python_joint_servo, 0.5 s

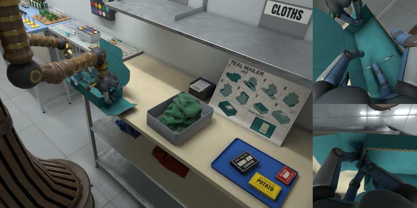R joints -31 -10 13 91 -4 -75 -25, 472 -168 889, 14 -7 -99, 71 70 5, 0, tips 0 -28 174, -19 -6 166, 13 -9 166, 6 9 170. L joints -4 -1 12 67 61 -80 -22, 497 58 922, 9 -85 -52, -100 -10 0, 164, tips 0 105 176, 15 0 179, -1 -79 180, -46 0 178. Torso joints 744. Base. Camera -184 -1101 1733, 59 53 -61, 69 -72 4
right.servo_j([-0.547, -0.183, 0.228, 1.591, -0.073, -1.301, -0.436])
right.gripper.move(0.000)
right.move_thumb(0.000, -0.028, 0.174)
right.move_index(-0.019, -0.006, 0.166)
right.move_middle(0.013, -0.009, 0.166)
right.move_ring(0.006, 0.009, 0.170)
left.servo_j([-0.064, -0.016, 0.204, 1.170, 1.056, -1.392, -0.385])
left.gripper.move(0.164)
left.move_thumb(0.000, 0.105, 0.176)
left.move_index(0.015, 0.000, 0.179)
left.move_middle(-0.001, -0.079, 0.180)
left.move_ring(-0.046, 0.000, 0.178)
torso.move(0.744)
base.move(0.000, 0.000, 0.000)

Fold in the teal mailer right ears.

right.servo_j([-0.548, -0.179, 0.224, 1.588, -0.079, -1.304, -0.419])
right.move_thumb(0.000, -0.007, 0.163)
right.move_index(-0.038, 0.000, 0.150)
right.move_middle(0.000, -0.031, 0.152)
right.move_ring(0.035, 0.000, 0.148)
left.servo_j([-0.060, -0.006, 0.209, 1.135, 1.073, -1.396, -0.407])
left.gripper.move(0.151)
left.move_thumb(0.000, 0.101, 0.180)
left.move_index(0.015, 0.000, 0.178)
left.move_middle(-0.001, -0.074, 0.180)
left.move_ring(-0.062, 0.001, 0.180)
